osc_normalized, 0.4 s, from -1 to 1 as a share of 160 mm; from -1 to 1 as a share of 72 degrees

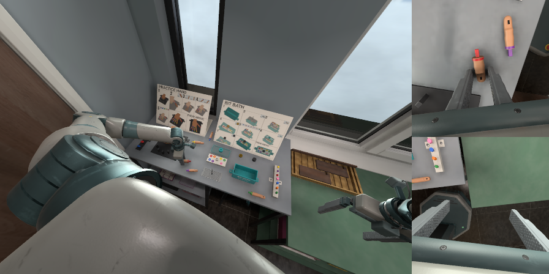R 445 -321 244, 1 0 -100, 0 -100 0, 128. L 377 411 15, 0 0 -100, -83 -56 0, 32. Base. Head 35 52. Camera 116 44 816, 50 35 -79, 58 -82 0

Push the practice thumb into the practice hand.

[0.000, 0.000, 0.000, 0.000, 0.000, 0.000, -1.00, 0.000, 0.001, -0.002, 0.000, 0.000, 0.000, 1.00, 0.000, 0.000, 0.000, 0.000, 0.000]
